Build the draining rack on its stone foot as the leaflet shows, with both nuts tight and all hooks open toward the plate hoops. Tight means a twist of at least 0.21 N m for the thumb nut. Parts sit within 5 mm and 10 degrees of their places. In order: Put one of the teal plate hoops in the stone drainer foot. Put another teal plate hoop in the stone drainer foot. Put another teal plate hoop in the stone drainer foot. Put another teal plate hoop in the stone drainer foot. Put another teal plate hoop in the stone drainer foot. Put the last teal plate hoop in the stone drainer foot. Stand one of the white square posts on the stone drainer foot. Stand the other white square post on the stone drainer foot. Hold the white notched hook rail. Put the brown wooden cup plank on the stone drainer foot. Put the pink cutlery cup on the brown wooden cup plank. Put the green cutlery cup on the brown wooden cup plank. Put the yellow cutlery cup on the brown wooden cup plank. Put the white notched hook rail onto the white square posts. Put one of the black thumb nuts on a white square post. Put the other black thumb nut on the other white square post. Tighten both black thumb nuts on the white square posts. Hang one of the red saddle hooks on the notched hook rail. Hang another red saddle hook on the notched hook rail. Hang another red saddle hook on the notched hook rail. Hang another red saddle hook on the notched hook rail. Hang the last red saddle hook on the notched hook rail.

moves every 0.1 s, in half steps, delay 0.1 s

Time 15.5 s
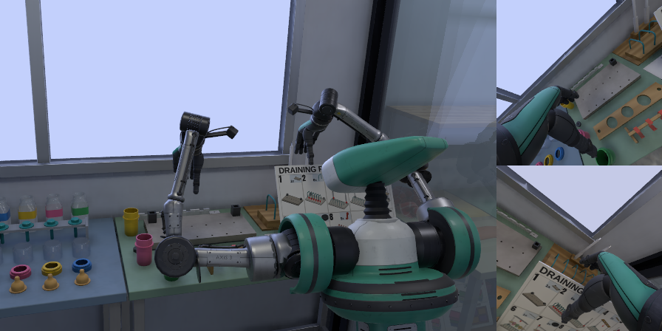C518 R554603614500600501475500597096t515488623i521606624m504606625r487607622l472604602e631601599 L469613565500600500525501403096t515512623i521394624m504394625r487393622l472396602e467636495

hold
R501494498 L501494498
R501484496e506478492 L502486497e501488496
R502472494502500501500e512460486 L501474496502500501500e503476492
R503460492e515448481 L502462494e503462488
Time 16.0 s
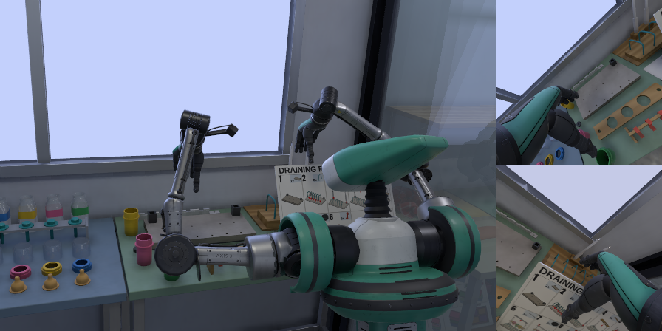C518 R553601614500600501475499597096t515488623i521606624m504606625r487607622l472604602e631599598 L469611564500600500525501403096t515512623i521394624m504394625r487393622l472396602e467634495

R503456495e512444479 L503456495e504452486
R501448498e508440477 L501448498e505440482
R500444500e508436474 L500444500e506432477
R501454498502500501500e509444479 L501454498e503444481
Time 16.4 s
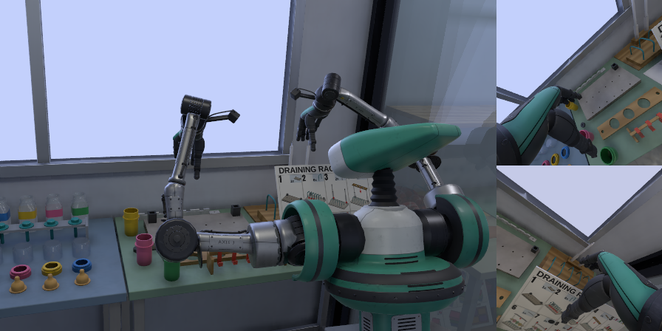C518 R554589613500600501475499597096t515488623i521606624m504606625r487607622l472604602e634583592 L469599563499600501525501403096t515512623i521394624m504394625r487393622l472396602e468619490

R500462500e508452484 L501460498503500499500e504454483
R500462500e506452484 L502460501e504452483
R500458500e505450482 L502460501500500500500e504446483
R500460500e504452483 L500460500e504446483
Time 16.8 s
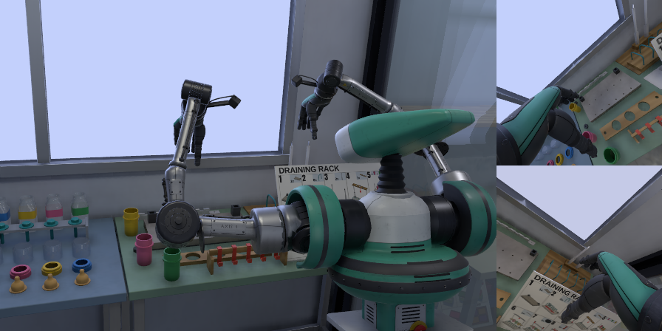C518 R554581613499600502475498597096t515488623i521606624m504606625r487607622l472604602e635576589 L470592563500600502525502403096t515512623i521394624m504394625r487393622l472396602e469611487

R502460501e504452483 L500458500e505444482
R500460500e503454485 L502460501e504446483
R500460500e501452484 L502458501e505444482
R500460500e501452484 L500458500e505446482
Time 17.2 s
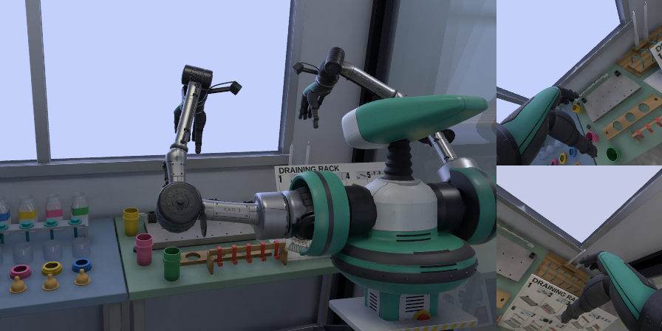C518 R554571613499600502475498597096t515488623i521606624m504606625r487607622l472604602e636563585 L470582563499600502526502403096t515512623i521394624m504394625r487393622l472396602e471596482

R502464501e502456487 L500464500e504448483
R501462503500500500500e500456486 L501462503e505446482
R501462503e500456486 L501462503e505444482
R500464500e500458486 L502464501e505444482
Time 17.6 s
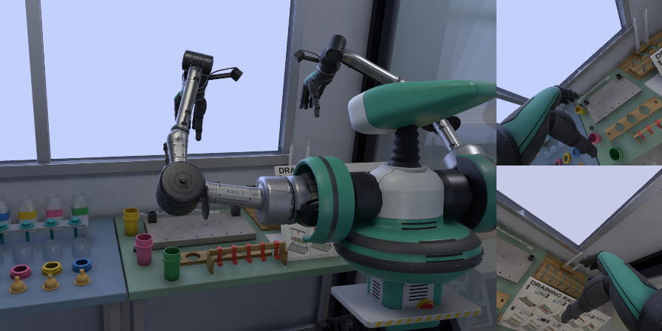C518 R554563613500600501475498597096t515488623i521606624m504606625r487607622l472604602e637553581 L469574564499600501526501403096t515512623i521394624m504394625r487393622l472396602e472584478

R500466500e501462488 L500464500e506448484
R500466500e501462488 L500466500500500500500e506448484
R499466502500500500500e501462488 L501466503e504448486
R499468502e499460490 L501466503e504446486
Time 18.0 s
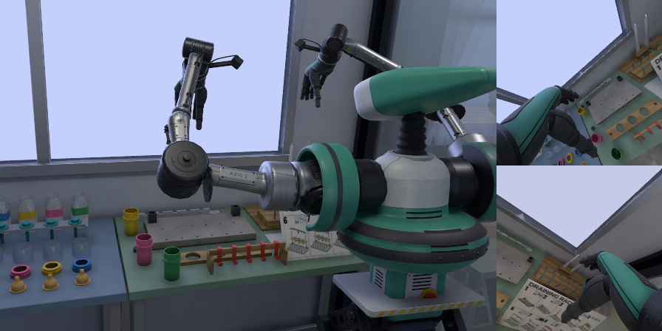C518 R554556613500600501475499597096t515488623i521606624m504606625r487607622l472604602e637545579 L469566564499600501526501403096t515512623i521394624m504394625r487393622l472396602e473572475

R502464501e501456488 L501462503500500500500e506440484
R502464501e501456488 L500462500e507440486
R501470503498500499500e501462491 L500470500e505452489
R499480502e501470496 L501480503500500500500e502468494
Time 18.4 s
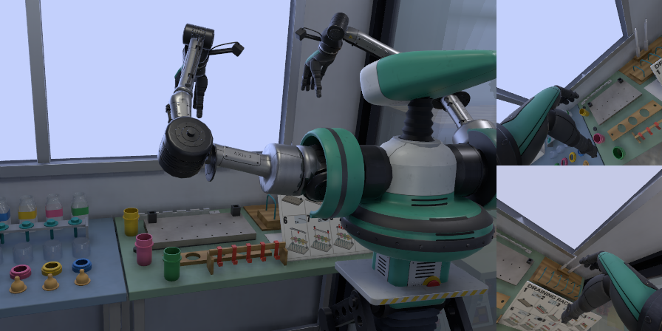C518 R554549614500600501475499597096t515488623i521606624m504606625r487607622l472604602e637536577 L469559564499600501526501403096t515512623i521394624m504394625r487393622l472396602e475560471

R499492502e502482497
R501502503
hold
L500494500500500500500
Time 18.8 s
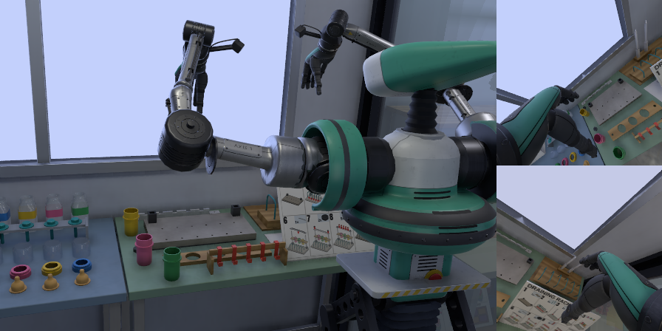C518 R554548614500600500475500597096t515488623i521606624m504606625r487607622l472604602e637534576 L469559565500600501526501403096t515512623i521394624m504394625r487393622l472396602e474558471

hold
hold
B502504501
B507512503
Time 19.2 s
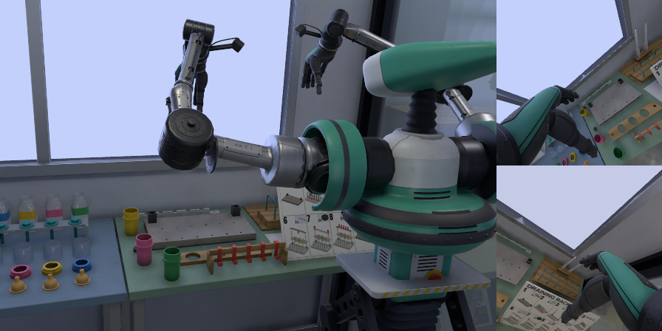C518 R554548614500600501475499597096t515488623i521606624m504606625r487607622l472604602e636534576 L469558564499600501526501403096t515512623i521394624m504394625r487393622l472396602e474558471

B514524505
L488506504 B520534507
B525543509
B529550510
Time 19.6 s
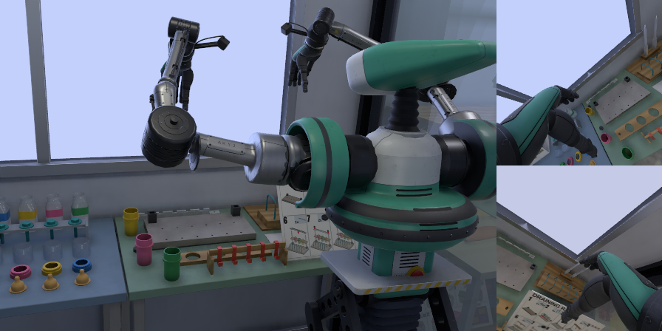C518 R536548617500600501473499596096t515488623i521606624m504606625r487607622l472604602e620534581 L453558566499600501528501404096t515512623i521394624m504394625r487393622l472396602e459558473

B531555511
B532556512
B531554512
B529551511
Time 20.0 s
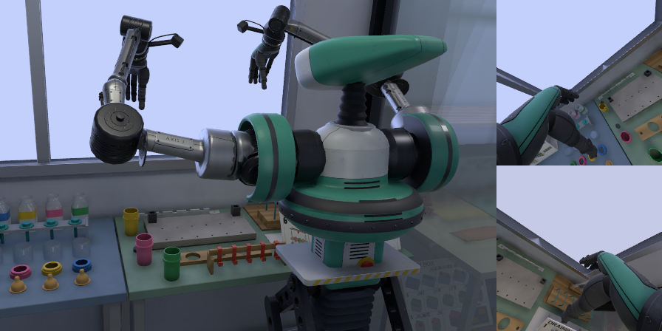C518 R505548622500600501470499595096t515488623i521606624m504606625r487607622l472604602e591534589 L423558568500600501531501405096t515512623i521394624m504394625r487393622l472396602e434558475

B526545509
B522537507
B516526506
B509515503
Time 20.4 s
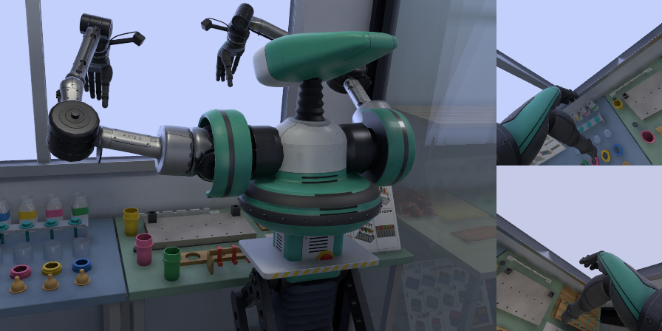C518 R485548625501600501468500595096t515488623i521606624m504606625r487607622l472604602e574534593 L404559569500600500533500406096t515512623i521394624m504394625r487393622l472396602e420558476

L512492497
hold
hold
hold
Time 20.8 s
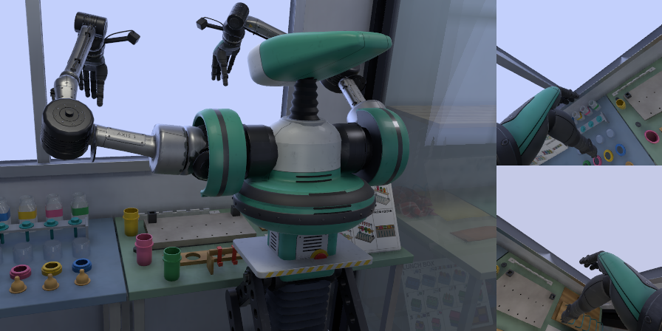C518 R484548625500600501467499595096t515488623i521606624m504606625r487607622l472604602e569534594 L404558569499600501533501406096t515512623i521394624m504394625r487393622l472396602e415558476

hold
hold
hold
hold
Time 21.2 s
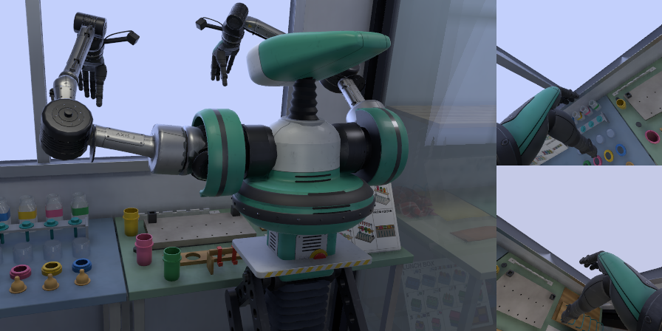C518 R482548625500600501467499595096t515488623i521606624m504606625r487607622l472604602e569534594 L402558569500600500533501406096t515512623i521394624m504394625r487393622l472396602e415558476

E499501
E483515
E456539
E428564
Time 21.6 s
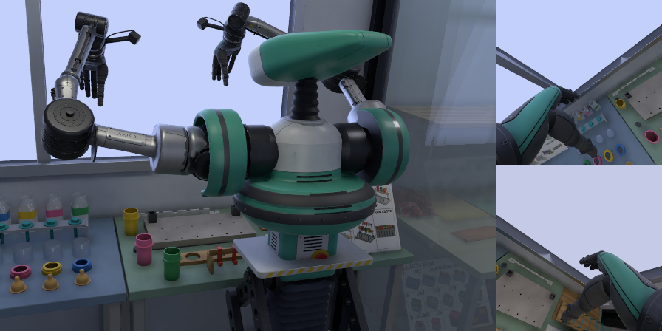C518 R483548625500600501467499595096t515488623i521606624m504606625r487607622l472604602e569534594 L403558569500600501533501406096t515512623i521394624m504394625r487393622l472396602e415558476

R500500500 E415576
E424567
hold
hold
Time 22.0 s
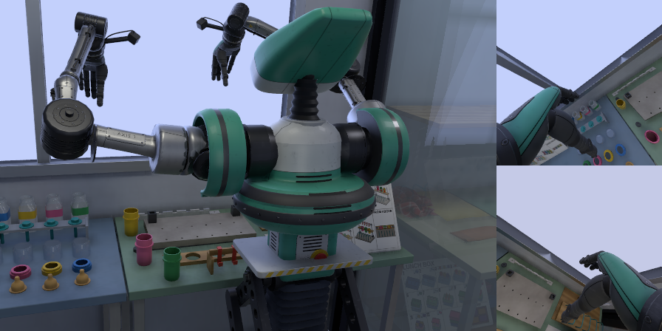C518 R483548625500600501467499595096t515488623i521606624m504606625r487607622l472604602e569534594 L403558569500600501533501406096t515512623i521394624m504394625r487393622l472396602e415558476

hold
hold
hold
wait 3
Li499500500m500510500r500504501
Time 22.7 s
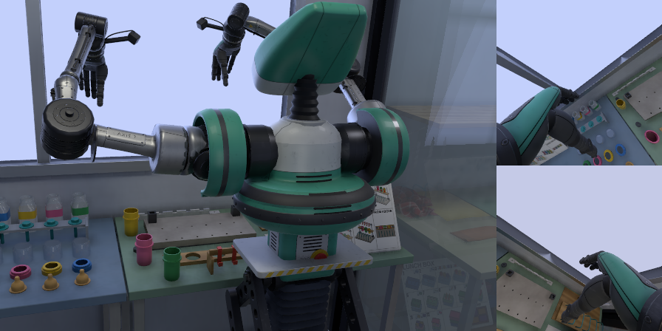C518 R483548625500600501467499595096t515488623i521606624m504606625r487607622l472604602e569534594 L403558569500600501533501406096t515512623i521394624m504394625r487393622l472396602e415558476

Li497500500m500534493r500524499l501512505
Li495500500m501554471r501557481l504543504
Li495500500m502547457r502558455l507562480
Lm502525463r503536451l505548456
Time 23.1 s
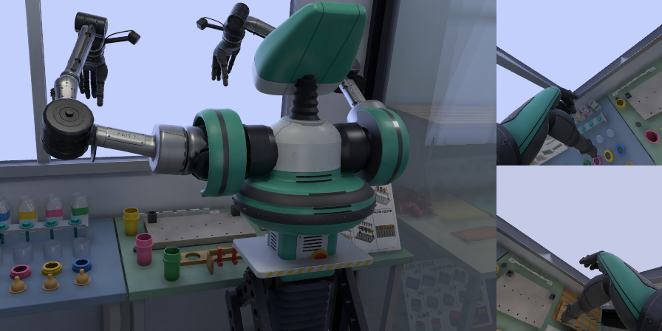C518 R483548625500600501467499595096t515488623i521606624m504606625r487607622l472604602e569534594 L403558569500600501533501406075t515512623i516395624m505449597r489451601l476442604e415558476

Lm501507481r501510467l502520458
Lm500502493l500501477
Lm500500495r500500495l501500495
L500500500m500500496l501500498
